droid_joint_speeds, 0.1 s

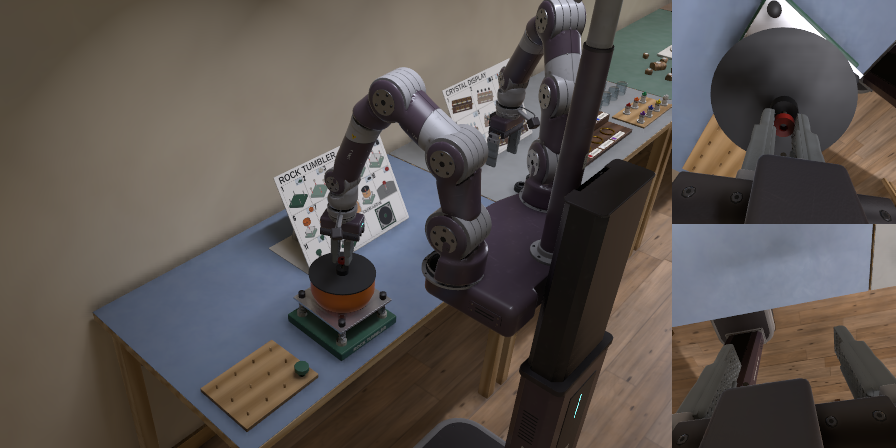R joints 35 5 12 129 0 33 -35, 283 -343 306, -1 0 -100, 0 -100 0, 94. L joints 4 8 41 109 1 22 -70, 358 210 215, -1 0 -100, -90 -43 1, 20. Torso joints 817. Base. Camera -537 1153 1219, 57 -59 -57, -72 -70 0

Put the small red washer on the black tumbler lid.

[-0.01, 0.01, 0.00, -0.01, 0.00, 0.00, 0.01, 0.00, 0.00, 0.07, 0.03, -0.05, 0.00, -0.05, 0.00, 0.85, 0.000, 0.000, 0.000, 0.00]
